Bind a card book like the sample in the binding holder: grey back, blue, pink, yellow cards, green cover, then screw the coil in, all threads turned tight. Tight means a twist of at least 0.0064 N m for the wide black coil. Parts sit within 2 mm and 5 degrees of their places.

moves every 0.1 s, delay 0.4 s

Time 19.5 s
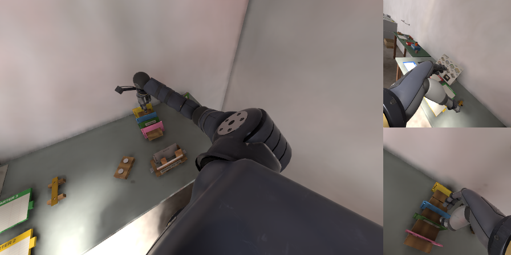C552 R428631390507598483451518585028t515525624i524568625m507568625r490541566l478539559e507599345 L381549188477543588597517517096t515512623i521394624m504394625r487393622l472396602e434612142 E443552

hold
hold
hold
hold
R500505499499500499500t500504500i500496500m500495500
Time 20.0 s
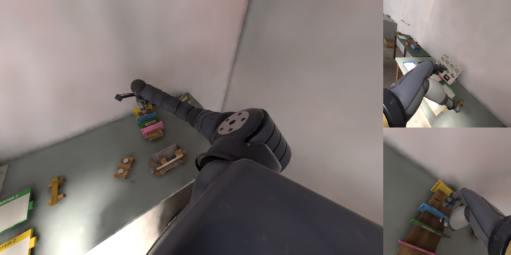C552 R426638390508599485451517585028t515525624i524568625m507568625r490541566l478539559e506601344 L381549188478543588597517516096t515512623i521394624m504394625r487393622l472396602e434612142 E443552

R500510498498500499500
R499512497i500496500m500495500
R499511497499500499500t500503500i500495500m500495500
R500508498499500499500t500503500m500495500
Rt500503500i500495500m500495500
R500501500t500503500i500495500m500495500
Rt500503500i500495500m500495500
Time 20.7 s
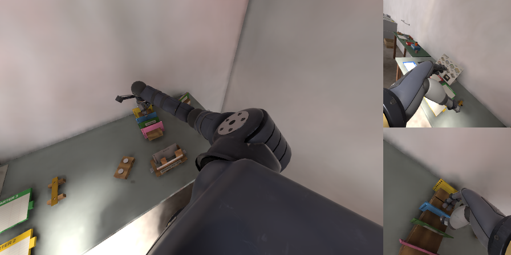C552 R426642389509598483451519585019t515529624i524564625m507563625r490541566l478539559e506602342 L381549188478543588597517516096t515512623i521394624m504394625r487393622l472396602e434612142 E443552

Rt500503500i499495500m500494500
Rt500504500i499495500
Ri500495500
R500499500t500504501m499499500
R499491501t500502499i500499499m499497498
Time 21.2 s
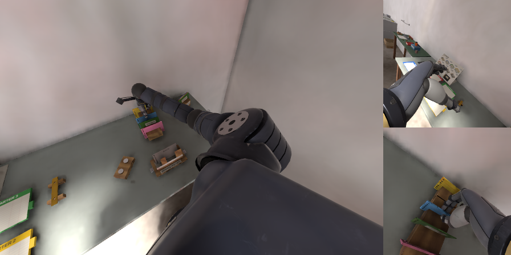C552 R426644389510598483451520585007t515533624i524556625m507554626r490541566l478539559e505602342 L381549188478543588597517516096t515512623i521394624m504394625r487393622l472396602e434612142 E443552

R498481503t500507497i499497498m499495497r500500498l501500499
R497469506t501511495i498495497m500493496r500500497l501500497
R497461507t501510496m500494497
R497454506t501510497r500500497l501500497
R500452502i499496499m499495498r500500497
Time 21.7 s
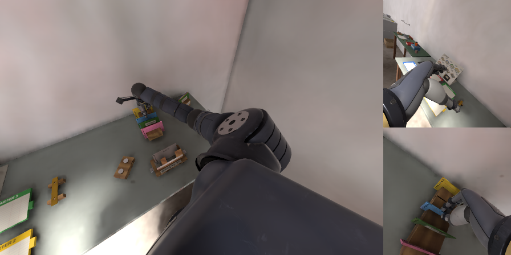C552 R426641389510598482451520585001t515536625i524552625m506552625r490541566l478539559e505601343 L381549188478543588597517516096t515512623i521394624m504394625r487393622l472396602e434612142 E443552

R509461486500499500500l500500498
R520475468r500500497l500500498
R526489457499499500500
R529497455i499495498r500501497l500501498
R529501453499499499500
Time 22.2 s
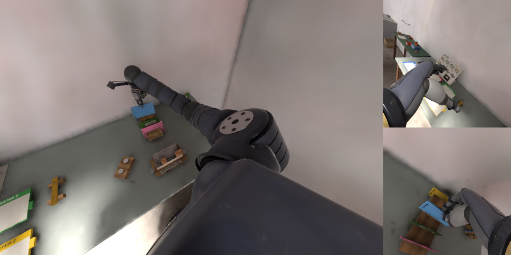C552 R425619391510598483451520585000t515537624i524552625m507551625r490540561l479540555e503594347 L381549188478543588597517517096t515512623i521394624m504394625r487393622l472396602e434612142 E443552

R528501453499499499500
R527501453r499501498l500501499e529508497
R528501453499499500500e535497505
R529501453e536487511
R529501453499498499500e533481513
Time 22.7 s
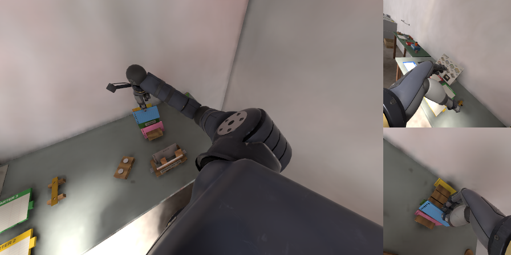C552 R439615369510598483449520584000t515537624i524551625m506551625r490541558l479541552e517603344 L381549188478543588597517516096t515512623i521394624m504394625r487393622l472396602e433612142 E443552

R529501453e529478513
R528502453e524476513
R526505455e519476513
R523509460499499500500e514478511
R516515473e511485506
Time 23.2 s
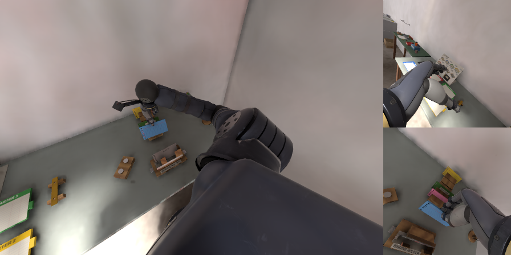C552 R454615344510598484448519583000t515537624i524551625m506551625r490542556l478541551e534597349 L381549188478543588597517516096t515512623i521394624m504394625r487393622l472396602e433612142 E443552

R509518486e509494501
R503513495498500499500
R501506499
hold
hold
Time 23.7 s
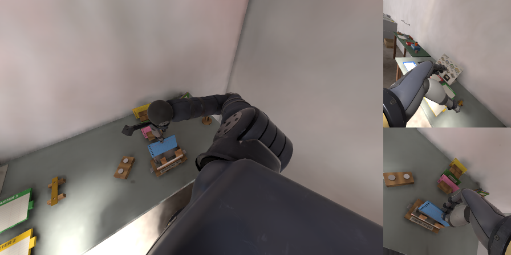C552 R465619326511598484447519582000t515537624i524551625m506551625r490542556l478541551e541588353 L381549188478543588597517516096t515512623i521394624m504394625r487393622l472396602e433612142 E443552

hold
R497505503504497500500
R494511506507495500500
R495515505505496500500
R497517503
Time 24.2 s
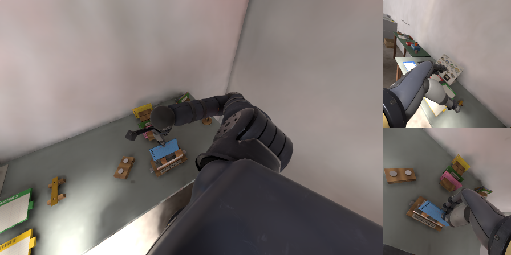C552 R466622325511598482447521582000t515537624i524551625m506551625r490542556l478541551e542588353 L381549188478543588597517516096t515512623i521394624m504394625r487393622l472396602e434612142 E443552

R499518502
R499517502499500499500
R500516501498500499500
R500514500498500499500
R501508500
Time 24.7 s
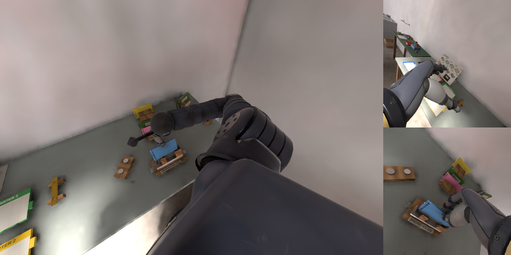C552 R464629327512599489443516580000t515537624i524551625m506551625r490542556l478541551e543590352 L381549188478543588597517516096t515512623i521394624m504394625r487393622l472396602e434612142 E443552

hold
hold
hold
R500500499t500505499i499498499m500497499
Rt501500500i500499500m500499500
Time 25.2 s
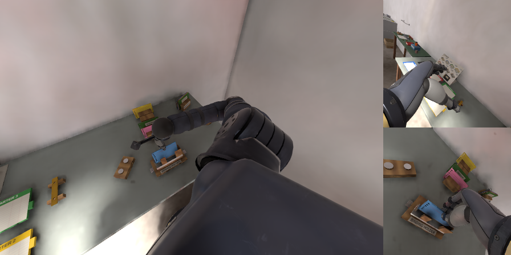C552 R464635327514598487443519580000t515537624i524551625m506551625r490542556l478541551e544591351 L381549188478543588597517516096t515512623i521394624m504394625r487393622l472396602e434612142 E443552

R500499499t500499500i500502500m500502500
Rt500498500i500503500m500503500
R500498500t500497500i500504500m500504500
R500496501t500492500i500510500m500512500r500499502l500499502
R498489503t500490500i500513500m500515500r501497503l500499504
R495482508t500494500i500511500r500499506l500499503
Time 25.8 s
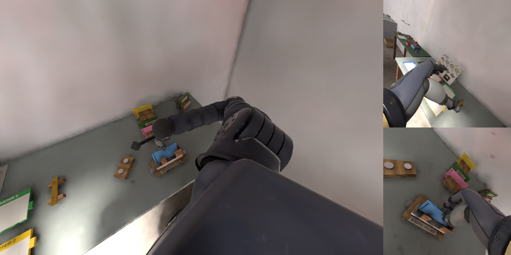C552 R464635327514598487443519580002t515535624i524553625m507552626r490542556l478541551e544591351 L381549188478543588597517516096t515512623i521394624m504394625r487393622l472396602e434612142 E443552

R488483521500501500500r500500504l501499505
R480489535500502501500r500500503
R475495543499503501500r500500502l501499504
R474498545499503501500r500500502l500500502
R474500545500503501500r500500502e485497504
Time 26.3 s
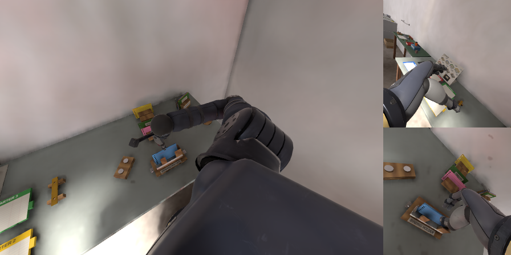C552 R463630330513598487443518580027t515526624i524567625m507568626r490540561l478540555e542589353 L381549188478543588597517516096t515512623i521394624m504394625r487393622l472396602e433612142 E443552

R474500545500503502500r500500502
R474500544500503502500r500500502
R475503542500503501500
R479512535501503501500
R485521525501502501500
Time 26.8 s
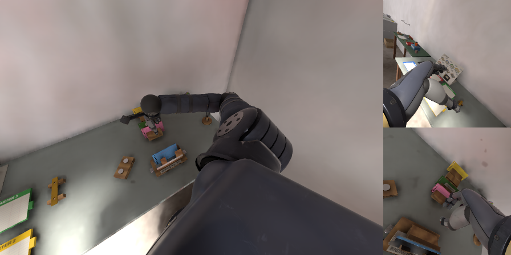C552 R449628352512598485447519583028t515526624i524568625m507569626r490540564l478539559e535588354 L381549188478543588597517517096t515512623i521394624m504394625r487393622l472396602e434612142 E443552

R493524511
R500521501
R502513497
hold
hold
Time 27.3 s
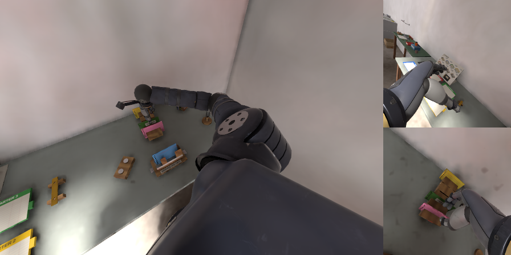C552 R438634370509598484451519585028t515526624i524568625m507569626r490540566l478539559e527591353 L381549188478543588597517517096t515512623i521394624m504394625r487393622l472396602e434612142 E443552

hold
hold
hold
R501505499499500500500t500504500i500496500m500494499
R501510499
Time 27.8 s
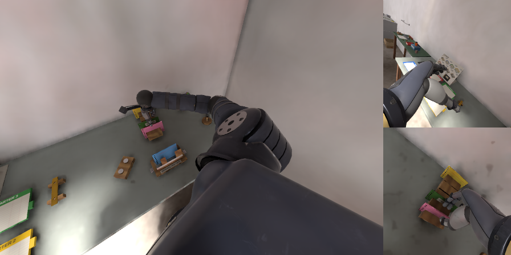C552 R439638370509598485450518585028t515526624i524568625m507569626r490540566l478539559e528592353 L381549188478543588597517516096t515512623i521394624m504394625r487393622l472396602e434612142 E443552

R501513499499501499500t500504500i500495500m500495500
R502512499499501499500t499504500i500495500m500496500
R501508499i500495500m500496500
R501503500t500503500i500495500m500495500
Rt500504500i500495500m500495500
R500500500t500504500i500495500m500495500
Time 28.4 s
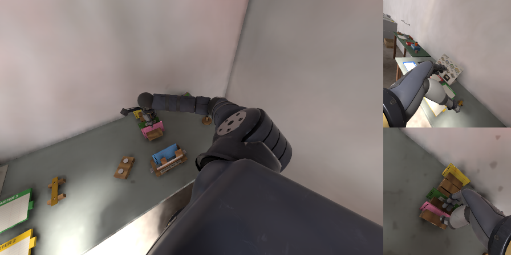C552 R439643369510598483451520585017t515530624i524562625m507562625r490540566l478539559e528593352 L381549188478543588597517516096t515512623i521394624m504394625r487393622l472396602e434612142 E443552

Rt500504500i500495500m500495500
Rt500504500i500495500m500495500
Rt500504500i500496500m500496500
R500499500t500502499i499499499m499499499
R500491501t501506497i499498498m499498498r500500499l501500499
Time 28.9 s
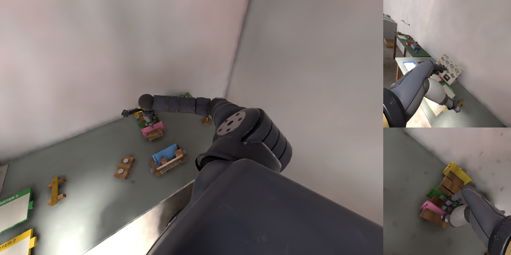C552 R439644369510598483451520585004t515536624i524555626m507555625r490540566l478539559e528594352 L381549188478543588597517516096t515512623i521394624m504394625r487393622l472396602e434612142 E443552

R498481503t501511496i499496498m499496497r500500497l501500497
R497470506i499495498
R497463506r500500497l501500497e494485509
R497454506m500495498r500500497
R499452502r500500497l500500498
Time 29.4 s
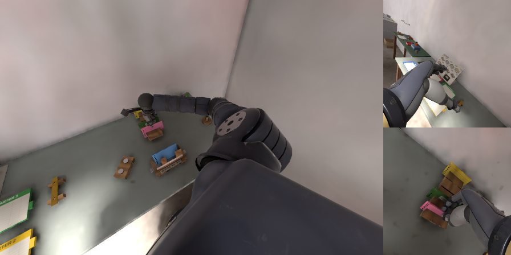C552 R439640370510598483451520585000t515538624i524553625m506553625r490540565l479539558e527593352 L381549188478543588597517516096t515512623i521394624m504394625r487393622l472396602e434612142 E443552

R508461487499499499500r500500497l500500498
R518475469
R525489458500498500500r500501497l500501498
R528497454
R528500453499498500500
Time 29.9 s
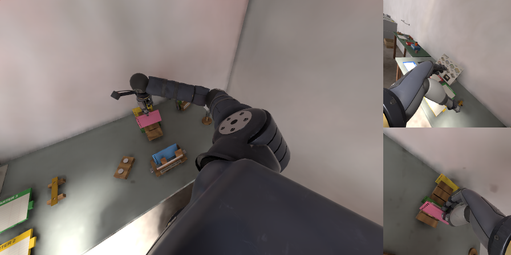C552 R439618370510598483451520585000t515538624i524552625m506552625r490540560l479540554e525585356 L381549188478543588597517516096t515512623i521394624m504394625r487393622l472396602e434612142 E443552

R527501454r499501499l500501498
R527501454499499499500e514499498
R527502454499499499500e512499498
R526505456499498499500r500502499
R523509461
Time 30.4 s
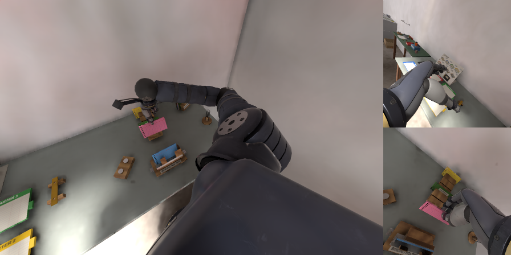C552 R453615347510598483448520583000t515538624i524552625m506552625r490541557l479541552e536585356 L381549188478543588597517516096t515512623i521394624m504394625r487393622l472396602e433612142 E443552

R515515474
R507518487
R503513495
hold
R500500500
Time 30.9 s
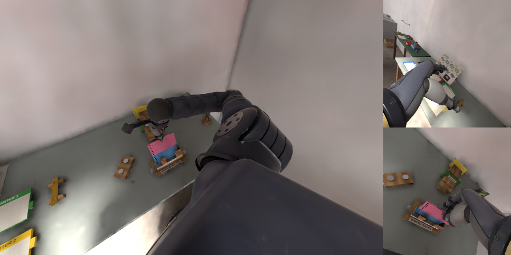C552 R465619327511598483447520582000t515538624i524552625m506552625r490543556l478541551e541587354 L381549188478543588597517516096t515512623i521394624m504394625r487393622l472396602e434612142 E443552

hold
hold
hold
R497505504501499501500
R495511506
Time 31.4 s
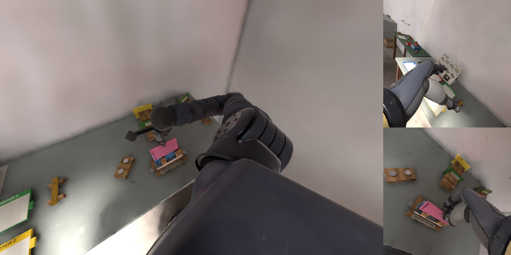C552 R466622325512598482447521582000t515538624i524552625m506552625r490543556l478541551e542588353 L381549188478543588597517516096t515512623i521394624m504394625r487393622l472396602e434612142 E443552

R497516505
R499517502
R500517501
R500516501499500499500
R500515500498500499500
R500513499
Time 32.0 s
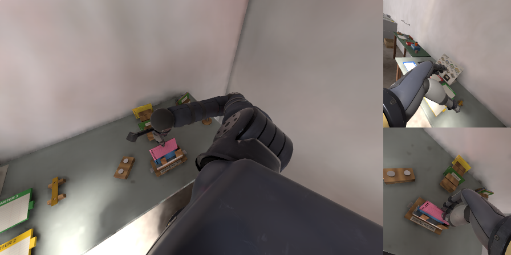C552 R465627327511598483446520582000t515538624i524552625m506552625r490543556l478541551e544589352 L381549188478543588597517516096t515512623i521394624m504394625r487393622l472396602e434612142 E443552

R500508499
hold
hold
hold
R501499499t500509497i499496499
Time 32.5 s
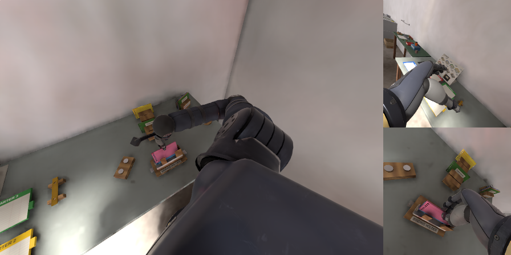C552 R465635327512598482446522581000t515538624i524552625m506552625r490543556l478541551e545591351 L381549188478543588597517516096t515512623i521394624m504394625r487393622l472396602e434612142 E443552

Rt500504499i499498499m500498499
Rt500499500i500500499m500501500
Rt500498500i500502500m500502500
R500499500t500497500i500503500m500503500
R500496501t500496500i500504500m500504500
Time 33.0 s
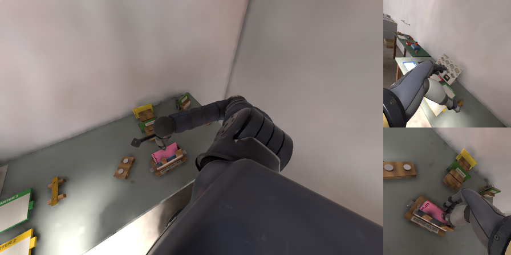C552 R465635327512598482446522582000t515538624i524553625m506552625r490543556l478541551e545590351 L381549188478543588597517516096t515512623i521394624m504394625r487393622l472396602e434612142 E443552

R498488503t500491500i500511500m500511500r500498502l500499502
R495481508t500491500i500512500m500512500r500499504l500498505
R486483522r500499503l500499504
R478490537500501500500r500499506l501498503
R473495545m500502500l501499504
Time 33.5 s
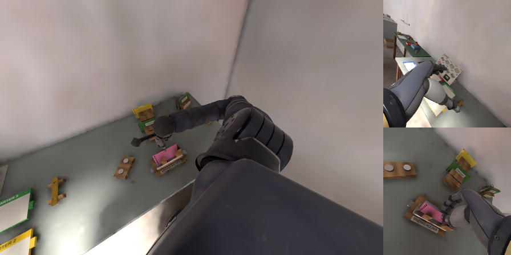C552 R465633327512598482446522582012t515532624i524559625m507559625r490542557l478541551e545590352 L381549188478543588597517516096t515512623i521394624m504394625r487393622l472396602e434612142 E443552

R472499546r500499505l501500504
R472500547501501501500r500500502
R473500546r500500502e481498504
R473500546l500500501
R473500546502500501500
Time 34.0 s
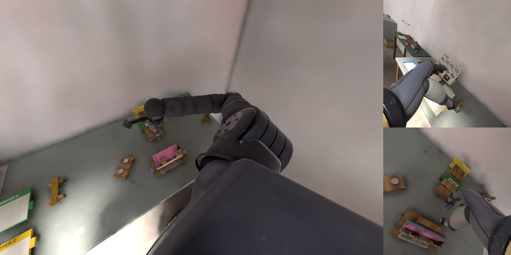C552 R453628345512598481447522582028t515525624i524568625m507568625r490540564l479539558e539588354 L381549188478543588597517517096t515512623i521394624m504394625r487393622l472396602e434612142 E443552

R472500547
R472500547502501501500
R472501547
R472501546
R472500546502501501500
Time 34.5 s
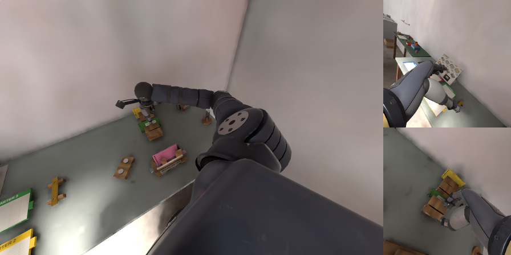C552 R438628370511598482447521582028t515525624i524568625m507569625r490540566l479539560e526588355 L381549188478543588597517517096t515512623i521394624m504394625r487393622l472396602e434612142 E443552

R473500546
R473501546
R474503544502501501500
R478510536
R484518527
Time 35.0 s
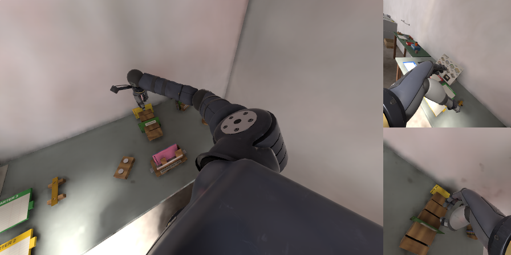C552 R423628395510598483449520583028t515525624i524568625m507569625r490540566l479539560e507585354 L381549188477543588597517517096t515512623i521394624m504394625r487393622l472396602e434612142 E443552

R491523514
R498523504
R501517499
hold
hold
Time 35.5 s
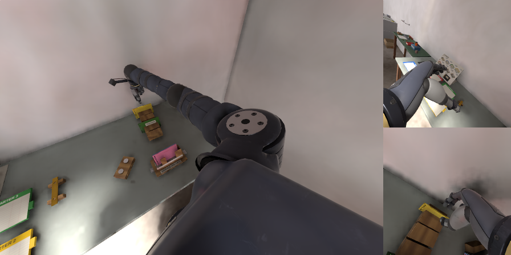C552 R413634411509598484449519584028t515525624i524568625m507569625r490540566l479539560e484575348 L381549188477543588597517517096t515512623i521394624m504394625r487393622l472396602e434612142 E443552

R500500500
hold
hold
hold
R501505500t500504500i500497500m500495500
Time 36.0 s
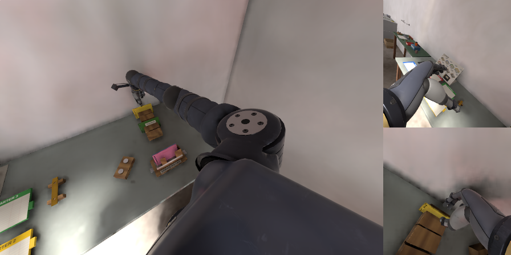C552 R413639411509598485449518584028t515525624i524568625m507569625r490540566l479539560e483577347 L381549188478543588597517516096t515512623i521394624m504394625r487393622l472396602e434612142 E443552

R502509499499501499500
R502512498498502499500i500497500m500495500
R501510498498501499500t500503500i500497500m500495500
R501508499t500503500i500497500m500495500
Rt500503500i500497500m500495500
R500501500t500503500i500496500m500495500
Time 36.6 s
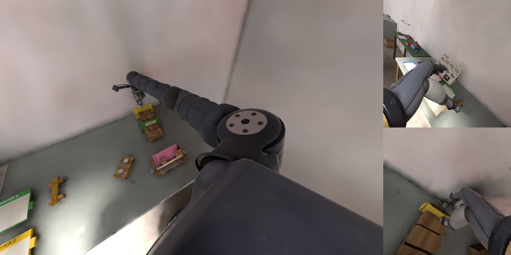C552 R414641410510598484450519585021t515529624i524565625m507564625r490540566l479539560e482577346 L381549188478543588597517516096t515512623i521394624m504394625r487393622l472396602e434612142 E443552

Rt500503500m500495500
Rt500503500i500496500m500495500
Rt500503500i500496500m500495500
R501501500t500503500i500496500m500496500
R501499500t500504501i500496501
